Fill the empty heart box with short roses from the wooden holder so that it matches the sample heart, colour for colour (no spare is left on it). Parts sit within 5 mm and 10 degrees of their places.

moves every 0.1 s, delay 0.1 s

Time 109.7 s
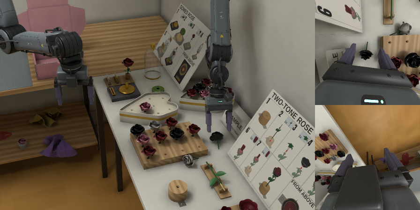C535 R431701539500600500400500493094e366669597 L559745560506588452401500489066e554614623

L499501509482501499500
L499502508482500499500
L499502506489500499500
L499501502496500499500
hold
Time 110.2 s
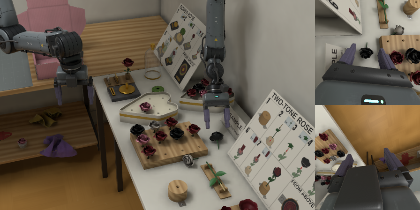C535 R431701539500600500400500493094e366669597 L559745563507574433401500489066e552620626

hold
hold
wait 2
L500500501
hold
hold
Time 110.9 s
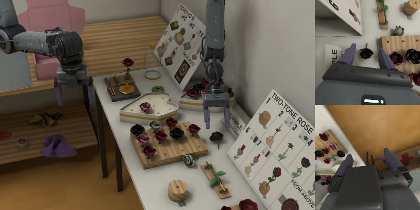C535 R431701539500600500400500493094e366669597 L559745563507574433401500489066e552620626

hold
L500516500
L500531499500501500500
L498532499
L500523499500500500475
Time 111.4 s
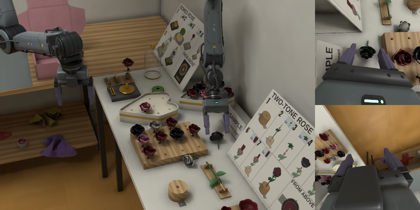C535 R431701539500600500400500493094e366669597 L559756563506574433400500490066e547630624

L501513500500500500500
L500506500
hold
hold
hold
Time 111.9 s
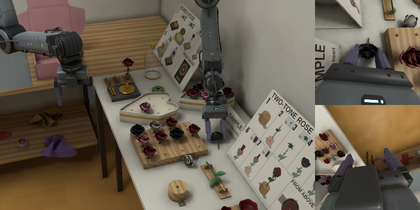C535 R431701539500600500400500493094e366669597 L559759563506574433400500490047e545634624

hold
hold
L500500500500500500490
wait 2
L500487500
L500472500
L502459501502500501500
L500453501505499503500
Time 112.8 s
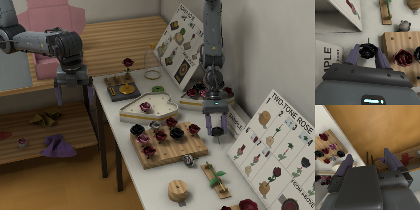C535 R431701539500600500400500493094e366669597 L559748563506575434400500490047e551623626

L498450502510498505500
L493452505514498508500
L482459512515497509500
L470469520516496508500
L460483526517495508500
